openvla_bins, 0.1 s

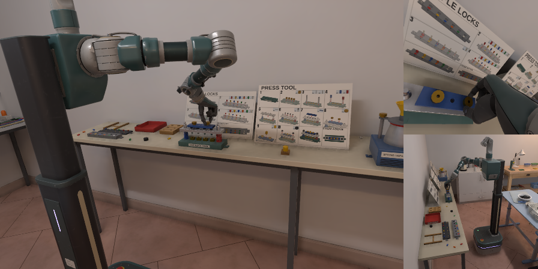R 29 -65 1236, 8 95 31, 72 -27 64, 9, tips 15 29 124, 15 63 125, 6 44 71, -10 40 63, -21 39 57. Base. Camera 457, -8 -95 -31

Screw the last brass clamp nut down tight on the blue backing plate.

128 128 128 132 169 141 0 128 128 128 128 128 128 128 128 128 128 128 128 128 129 127 128 128 128
